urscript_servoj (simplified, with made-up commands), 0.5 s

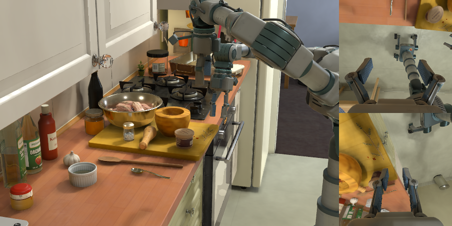R joints 92 37 -83 112 95 -81 3, 444 -64 126, 4 27 -96, -95 31 5, 32. L joints 139 41 -113 96 125 -97 51, 446 211 327, 0 0 -100, 0 -100 0, 96. Torso joints 377. Base. Camera 154 1645 741, 25 -91 -34, -96 -27 -1
right: servoj([1.6006, 0.6520, -1.4404, 1.9478, 1.6505, -1.4214, 0.0471])
right: rq_move(170)
left: servoj([2.4283, 0.7147, -1.9655, 1.6832, 2.1860, -1.6906, 0.8832])
left: rq_move(0)
set_torso([0.377])
set_base([0.000, 0.000, 0.0000])

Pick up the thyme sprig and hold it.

right: servoj([1.4932, 0.5746, -1.4609, 1.7695, 1.5921, -1.3388, -0.3174])
left: servoj([2.4291, 0.7157, -1.9652, 1.6849, 2.1865, -1.6908, 0.8841])
